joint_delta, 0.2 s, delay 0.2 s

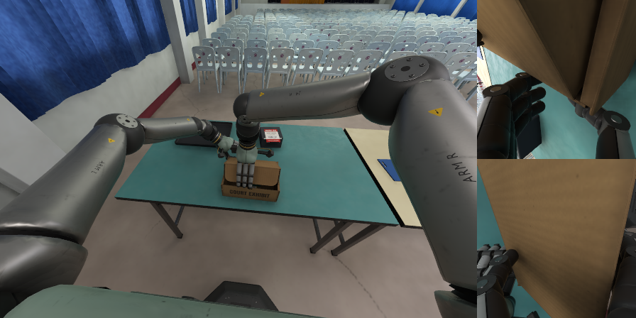R joints 110 1 -119 82 -64 19 -6, 575 20 119, 9 0 -100, -99 4 -9, 121, tips 0 -61 146, 23 77 145, 0 78 145, -23 77 145. L joints 90 18 -132 51 -8 52 71, 705 56 51, -1 -71 -71, 2 71 -71, 28, tips 0 24 145, 23 -22 147, 0 -22 147, -23 -22 147. Torso joints 661. Base. Head 6 46. Camera 137 9 629, 69 7 -72, 10 -99 0

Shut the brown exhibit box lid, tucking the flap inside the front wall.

R497499498495499507497485t500507501i500502498m500501499r500497501 L505504499499498506499501t500501500i500499500m500498500r500498500 B500500500 E499500
